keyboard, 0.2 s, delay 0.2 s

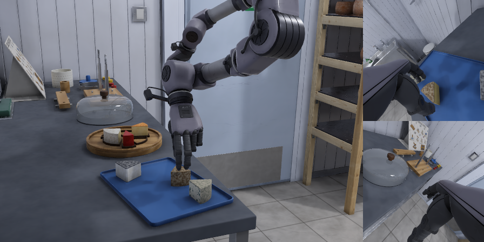R -25 317 1584, 0 100 0, -56 0 83, 96, tips 15 -12 123, 26 105 124, 5 106 125, -16 106 122, -40 102 103. L -5 395 986, 0 100 0, -20 0 98, 65, tips 15 -7 125, 24 -87 126, 5 -87 125, -11 -40 66, -27 -37 60. Base. Camera 466, 0 29 96, 100 0 0

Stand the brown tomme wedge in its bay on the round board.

L> f5 x8 thumb 1 -6 0 index 0 3 0 middle 0 1 0 ring 0 -1 -2
